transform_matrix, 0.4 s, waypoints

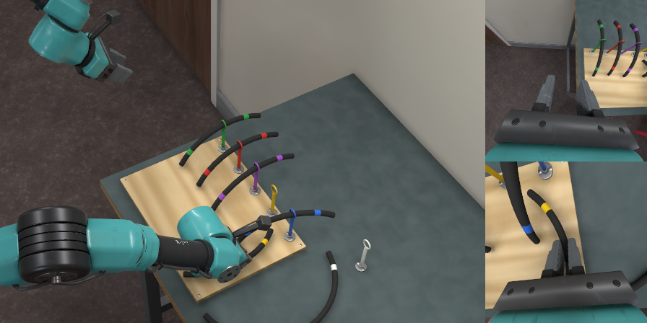R 764 -187 849, 47 13 -87, 26 -97 0, 11. L 592 251 1041, 70 10 -71, 14 -99 0, 38. Camera 480 -1092 2328, 19 61 -77, 97 -26 3
right matrix: 0.846 0.256 0.468 0.764 0.222 -0.967 0.127 -0.187 0.485 -0.003 -0.875 0.849; gripper: 0.011
left matrix: 0.700 0.144 0.699 0.592 0.100 -0.990 0.104 0.251 0.707 -0.003 -0.708 1.041; gripper: 0.038

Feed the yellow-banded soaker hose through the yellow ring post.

right matrix: 0.848 0.256 0.465 0.725 0.223 -0.967 0.128 -0.197 0.482 -0.005 -0.876 0.869; gripper: 0.000
left matrix: 0.699 0.151 0.699 0.593 0.104 -0.989 0.109 0.251 0.708 -0.004 -0.707 1.042
